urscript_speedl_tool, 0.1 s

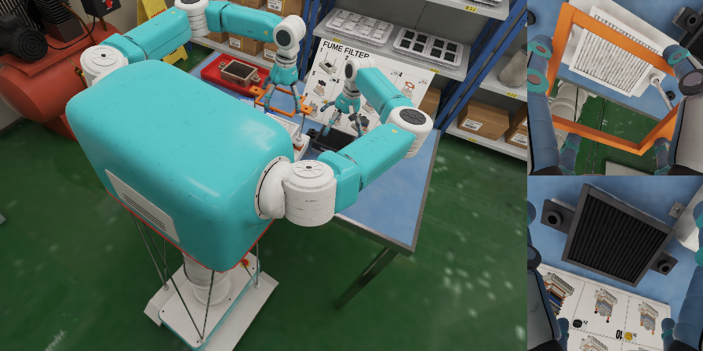R 315 708 789, 0 100 1, -67 -1 74, 126, tips 0 -85 116, 84 0 116, 0 84 116, -84 0 116. L 92 603 773, 0 100 -1, 70 0 71, 110, tips 0 62 125, 73 0 123, 0 -61 124, -72 0 123. Base. Camera 836, 5 79 61, 100 -6 0

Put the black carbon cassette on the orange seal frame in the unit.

speedl(in_tool([0.000, 0.000, 0.000, 0.00, 0.00, 0.00]), a=5) # right
rq_move(0) # right
set_thumb([0.000, 0.000, 0.000]) # right
set_index([0.000, 0.000, 0.000]) # right
set_middle([0.000, 0.000, 0.000]) # right
set_ring([0.000, 0.000, 0.000]) # right
speedl(in_tool([-0.001, 0.000, 0.014, 0.00, 0.00, 0.00]), a=5) # left
rq_move(63) # left
set_thumb([0.000, 0.000, 0.000]) # left
set_index([0.000, 0.000, 0.000]) # left
set_middle([0.000, 0.000, 0.000]) # left
set_ring([0.000, 0.000, 0.000]) # left
set_base([0.000, 0.000, 0.00])
